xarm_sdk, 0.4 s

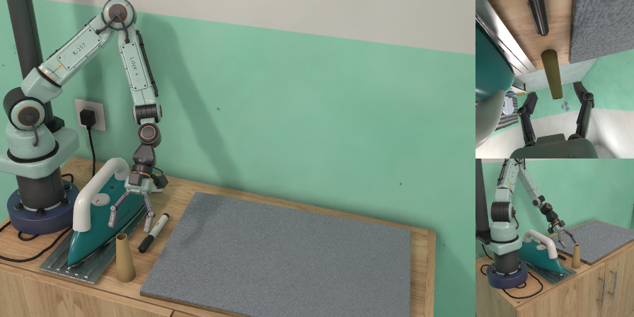R 282 -88 106, 7 -74 -67, 100 10 0, 65. Camera 765 -887 864, -25 80 -54, 95 31 2
arm.set_servo_cartesian([282.2, -87.6, 106.0, 179.8, 47.9, 95.5])
arm.set_gripper_position(600)

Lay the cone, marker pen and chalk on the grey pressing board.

arm.set_servo_cartesian([283.8, -116.7, 73.0, 179.9, 47.9, 95.6])
